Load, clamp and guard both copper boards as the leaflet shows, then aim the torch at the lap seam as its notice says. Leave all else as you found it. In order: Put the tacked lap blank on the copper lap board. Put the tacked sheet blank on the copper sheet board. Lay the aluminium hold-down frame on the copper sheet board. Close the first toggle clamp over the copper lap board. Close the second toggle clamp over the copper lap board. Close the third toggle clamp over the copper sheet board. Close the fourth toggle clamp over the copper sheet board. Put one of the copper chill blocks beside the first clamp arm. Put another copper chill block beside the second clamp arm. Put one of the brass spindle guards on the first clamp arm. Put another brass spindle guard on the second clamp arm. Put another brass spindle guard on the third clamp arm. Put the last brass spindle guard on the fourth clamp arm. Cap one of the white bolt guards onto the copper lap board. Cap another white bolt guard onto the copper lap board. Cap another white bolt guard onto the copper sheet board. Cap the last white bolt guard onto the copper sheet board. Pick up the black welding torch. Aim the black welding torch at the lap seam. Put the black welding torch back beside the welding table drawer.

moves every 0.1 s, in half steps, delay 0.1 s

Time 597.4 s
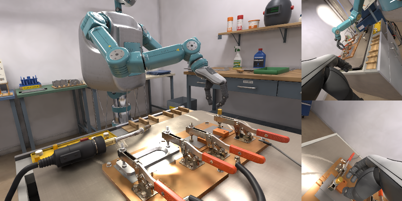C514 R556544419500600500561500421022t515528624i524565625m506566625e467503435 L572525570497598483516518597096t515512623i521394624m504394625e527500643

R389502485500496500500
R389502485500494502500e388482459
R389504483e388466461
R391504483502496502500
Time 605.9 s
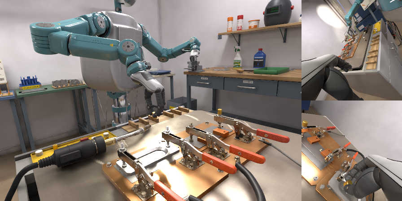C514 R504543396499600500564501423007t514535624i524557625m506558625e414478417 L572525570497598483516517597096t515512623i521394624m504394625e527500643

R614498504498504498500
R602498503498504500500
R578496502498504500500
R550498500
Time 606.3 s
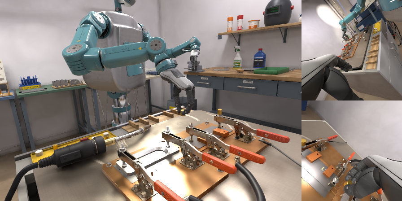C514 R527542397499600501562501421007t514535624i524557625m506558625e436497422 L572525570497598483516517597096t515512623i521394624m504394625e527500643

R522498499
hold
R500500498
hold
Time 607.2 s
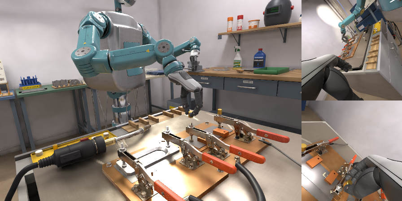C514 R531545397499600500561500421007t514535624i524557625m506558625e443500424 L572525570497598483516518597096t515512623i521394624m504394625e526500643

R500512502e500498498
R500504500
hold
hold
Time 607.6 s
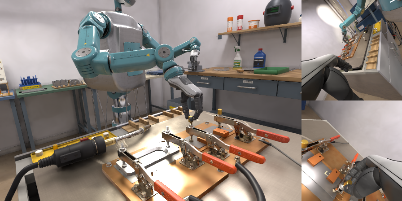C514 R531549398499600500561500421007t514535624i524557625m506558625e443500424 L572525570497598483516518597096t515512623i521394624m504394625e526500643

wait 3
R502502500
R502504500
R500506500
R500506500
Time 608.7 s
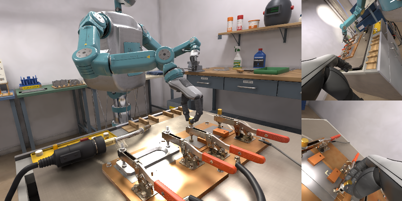C514 R531550397500600500561500421007t514535624i524557625m506558625e443501425 L572525570497598483516518597096t515512623i521394624m504394625e527500643

R500506500
hold
R500502500
hold
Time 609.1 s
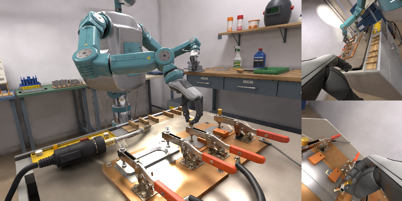C514 R531551397500600500561500421007t514535624i524557625m506558625e443501425 L572525570497598483516518597096t515512623i521394624m504394625e527500643

hold
Rt500504499i500498499m500498499
Rt501500500i500501500m500499500
Rt500499500m500501500
Rt500498500i500502500m500502500
Rt500498500i500502500m500503500
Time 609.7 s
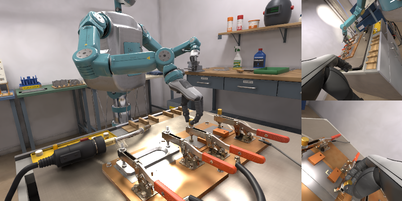C514 R531551397500600500561500421010t514534624i524558625m506559625e443501425 L572525570497598483516518597096t515512623i521394624m504394625e527500643

Rt500497500i500503500m500503500
Rt500496500i500506500m500505500
hold
Rt501498500
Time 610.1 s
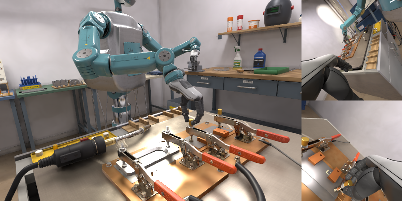C514 R531552398500600500561500421017t514531624i524562625m506563625e443501425 L572525570497598483516518597096t515512623i521394624m504394625e527500643

hold
R496484502
R490456504500498500500
R465450512500492500500
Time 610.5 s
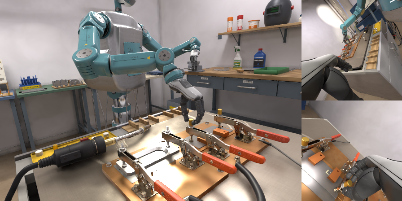C514 R531550398500600500561500421021t515529624i524565625m506565625e443501425 L572525570497598483516518597096t515512623i521394624m504394625e527500643

R429472527500480500500
R402494537500472500500
R394502541500470500500
R394506543502470502500
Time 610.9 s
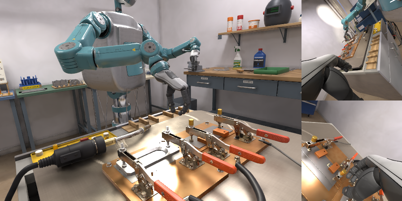C514 R521544401500600499569499427021t515529624i524565625m506565625e427493420 L572525570497598483516518597096t515512623i521394624m504394625e526500643

R396510543502468502500
R398518541502468500500
R402530541502468500500e490346490 Le500500500
R402538543502468502500e502392500
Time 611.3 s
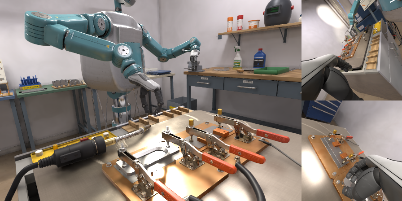C514 R496546411500600498585499447021t515529624i524565625m506565625e409465416 L572525570497598483516518597096t515512623i521394624m504394625e526500643

R400542539502470502500
R400546539502470502500
R400548537502470500500
R402550537502470500500
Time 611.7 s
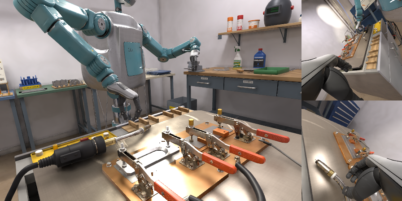C514 R475555420500600498595499468021t515529624i524565625m506565625e408450417 L572525570497598483516518597096t515512623i521394624m504394625e526500643

R404552535502470502500
R414548534502472502500
R431540529500476502500
R455526520500484500500
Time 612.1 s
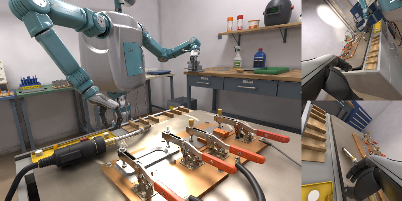C514 R455565427500600499599500489021t515529624i524565625m506565625e403452418 L572525570497598483516518597096t515512623i521394624m504394625e526500643

R482512509
hold
R500500500
hold
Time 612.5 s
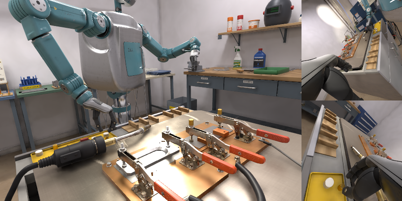C514 R449568430500600499600500496021t515529624i524565625m506565625e403453418 L572525570497598483516518597096t515512623i521394624m504394625e526500643

R502508500500490500500
R504526500500474500500
R504536498500472502500
R500536498500482502500
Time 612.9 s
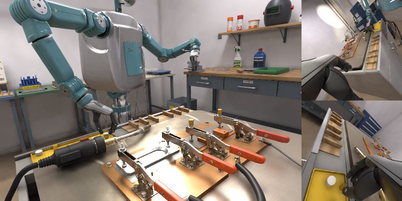C514 R450572430500600499600500507021t515529624i524565625m506565625e403456418 L572525570497598483516518597096t515512623i521394624m504394625e526500643

R500526498
R500512500
R500502500500500500500
hold
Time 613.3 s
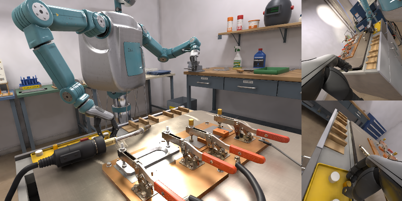C514 R450576430500600499599500513021t515529624i524565625m506565625e404461417 L572525570497598483516518597096t515512623i521394624m504394625e526500643

hold
Rt500506500i500495500m500496501
hold
Ri500495500m500496500
Rt500505500i500494500m500495500
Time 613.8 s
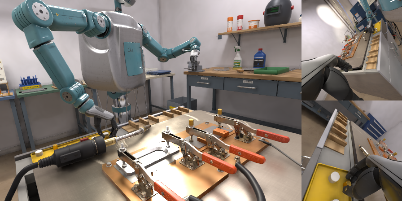C514 R450576430500600499599500513014t515533624i524561626m506562625e404461417 L572525570497598483516518597096t515512623i521394624m504394625e526500643

Rt500505500i500494500m500495500
Rt500501500i499499500m501500500
Rt500505498i499498499m500499499
Rt501510496i499497498m500498498
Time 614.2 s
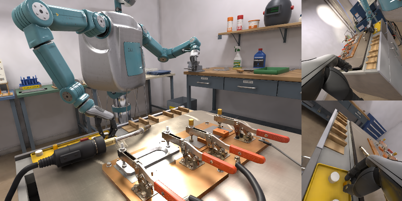C514 R450576430500600499599500513009t515534625i524558626m506559626e404460417 L572525570497598483516518597096t515512623i521394624m504394625e526500643

Ri499496498m499497498
Rt501510497i499495498m500495498
R502484498t501509498m500495499
R506454494500502500500
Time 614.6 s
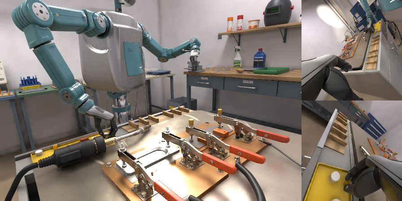C514 R450576430500600499599500513008t515536624i524558625m506560625e404461417 L572525570497598483516518597096t515512623i521394624m504394625e526500643

R525434481500510500500
R554432465500524498500
R570438453500532498500
R575442450500532500500
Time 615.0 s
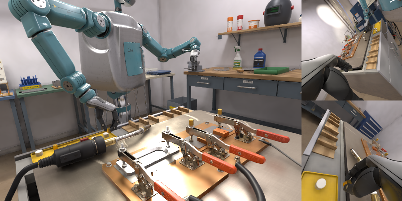C514 R455565426500600499600500504008t515536625i524558625m507560625e403451419 L572525570497598483516518597096t515512623i521394624m504394625e526500643

R575446450500532500500
R577446448500534500500e557456487
R581446446500536500500
R585448446500536500500
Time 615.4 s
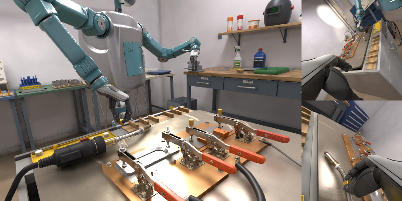C514 R469554416500600499599500483008t515536625i524558625m507560625e410443417 L572525570497598483516517597096t515512623i521394624m504394625e526500643

R587454442500536498500
R589466440500536498500
R591478438500536498500e604476501
R593486438498534500500e614488506
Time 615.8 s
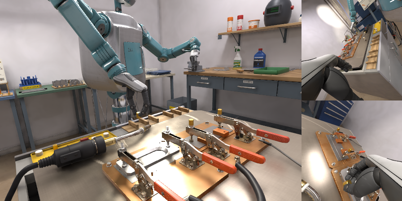C514 R489543402499600500589501454008t515536625i524558625m507560625e427435415 L572525570497598483516517597096t515512623i521394624m504394625e527500642

R589492444498532500500e608496511
R572496453500526498500e589500514
R550498468500518498500
R523498483
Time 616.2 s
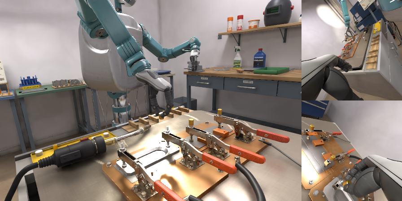C514 R507542390499600500576501435008t515536625i524558625m507560625e451433418 L572525570497598483516517597096t515512623i521394624m504394625e527500643

hold
hold
R500498500
R500504502
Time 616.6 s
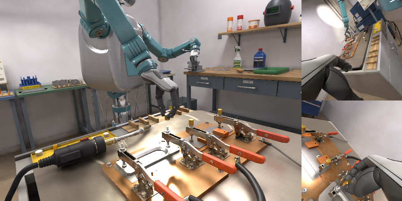C514 R510541388499600500574500433008t515536625i524558625m507560625e454434419 L572525570497598483516518597096t515512623i521394624m504394625e526500643

R498514504
R496522504
R498522502
R498518500
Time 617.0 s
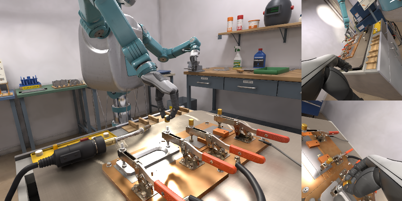C514 R510543389499600500574500433008t515536625i524558625m507560625e454436418 L572525570497598483516518597096t515512623i521394624m504394625e526500643

R500508500
hold
hold
hold
R500500500
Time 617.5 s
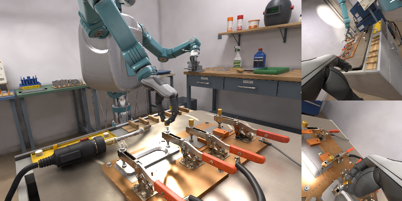C514 R510546389499600499574500433008t515536625i524558625m507560625e454438417 L572525570497598483516518597096t515512623i521394624m504394625e526500643

R500502500
R500504500
R500506500
R500506500
R500506500
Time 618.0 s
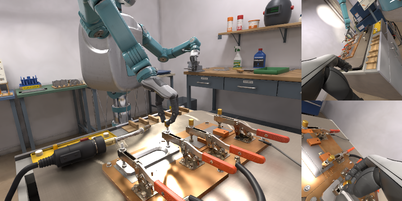C514 R510547389499600500574500433008t515536625i524558625m507560625e454439417 L572525570497598483516518597096t515512623i521394624m504394625e526500643

R500506500500502500500
R500506500
R500508500
R500500500
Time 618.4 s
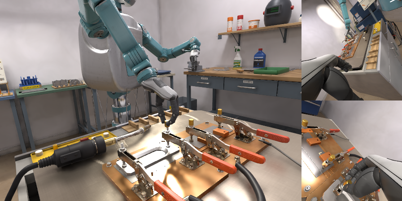C514 R510548389499600499573500432008t515536625i524558625m506559625e454440417 L572525571497598483516518597096t515512623i521394624m504394625e526500643

hold
hold
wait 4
R498500498
hold
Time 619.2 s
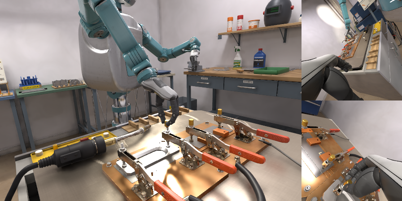C514 R510548389499600500573500432007t515536625i524558625m506559625e454439417 L572525570497598483516518597096t515512623i521394624m504394625e526500643

hold
R500502500
hold
R500504500
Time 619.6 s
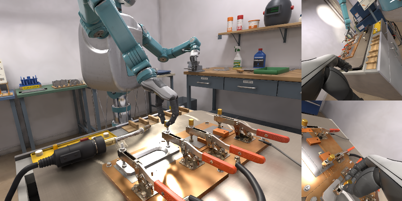C514 R510548389499600500573500432007t515536625i524558625m506559625e454440417 L572525570497598483516518597096t515512623i521394624m504394625e526500643

hold
R500506500
R500508500
R500508500t501509497i499497500m499496498
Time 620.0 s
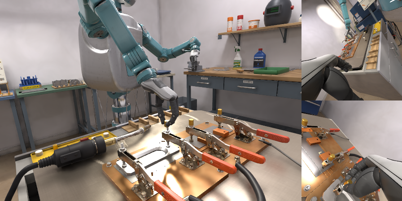C514 R510548389499600499573500432007t515536625i524557625m506559625e454440416 L572525570497598483516518597096t515512623i521394624m504394625e526500643

R500500500
hold
Ri499495498
hold
